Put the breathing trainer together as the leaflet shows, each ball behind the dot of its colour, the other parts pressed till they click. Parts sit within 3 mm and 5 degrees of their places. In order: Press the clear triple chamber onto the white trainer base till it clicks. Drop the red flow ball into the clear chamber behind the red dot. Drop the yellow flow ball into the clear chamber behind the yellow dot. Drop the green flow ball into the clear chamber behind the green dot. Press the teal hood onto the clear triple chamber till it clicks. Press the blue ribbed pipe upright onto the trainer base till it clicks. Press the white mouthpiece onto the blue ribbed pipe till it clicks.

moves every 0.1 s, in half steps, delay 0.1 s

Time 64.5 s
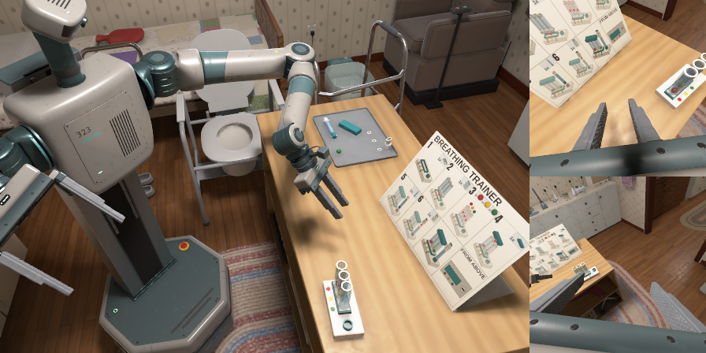C544 R419633346575562476451528418128e320635310 L541718441556578472456499410042e513654546

L516526637502480504500
L516528637500480504500
L516526637500480502500
L516528639502480502500e445480594
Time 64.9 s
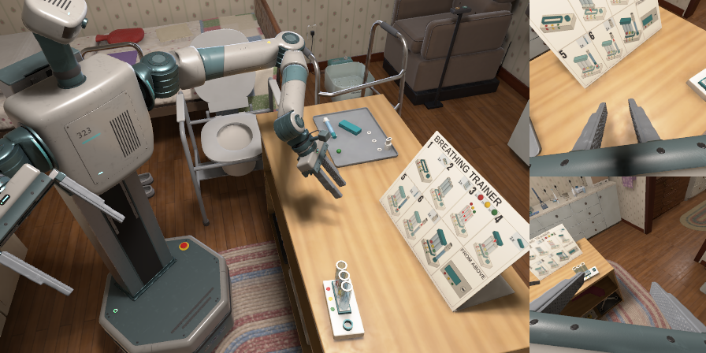C544 R419633346575562476451528418128e320635310 L544723468557580480469499405042e505653564

L516528637502480502500e443474588
L516528637502480502500
L516526637502480502500
L516526637502480502500
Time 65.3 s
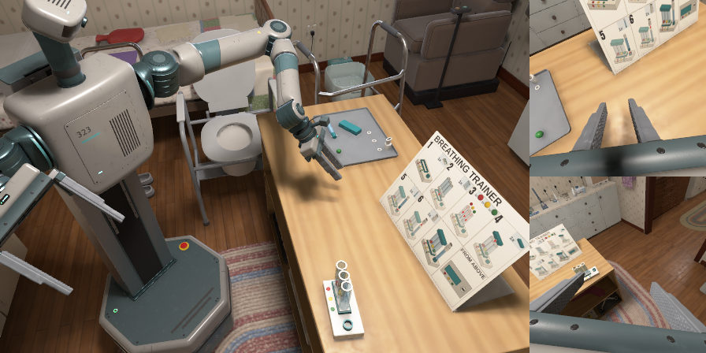C544 R419633346575562476451528418128e320635310 L546727488558580487479499402042e494649580

L516528639502480502500
L516528639502480502500
L516528637500480502500
L516528637500480502500
